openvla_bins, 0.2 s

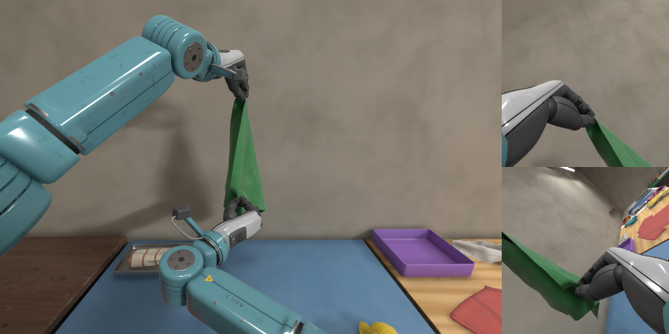R -23 81 556, -9 -38 92, 100 -3 9, 0, tips 14 37 125, 18 49 125, 4 48 125. L -21 -166 539, 24 48 85, -24 87 -42, 0, tips 15 -42 125, 21 -52 126, 5 -48 126. Base. Head 0 17. Camera 1318, 0 -96 -29

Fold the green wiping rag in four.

128 128 128 128 128 128 0 128 128 128 128 128 128 128 128 128 128 128 128 128 128 128 0 128 128 128 128 128 128 128 128 128 128 128 128 128 128
